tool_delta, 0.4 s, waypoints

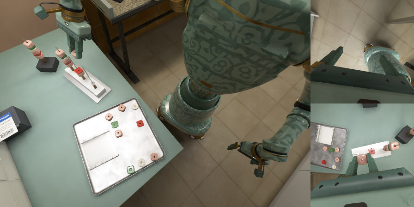R -277 434 395, -26 90 -34, -79 0 61, 27. L 458 740 62, 0 100 0, -84 0 54, 110. Base. Camera 1413, 4 91 41, 100 -5 0

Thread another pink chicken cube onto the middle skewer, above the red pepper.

R515539514500500500492 L500500500 B500500500
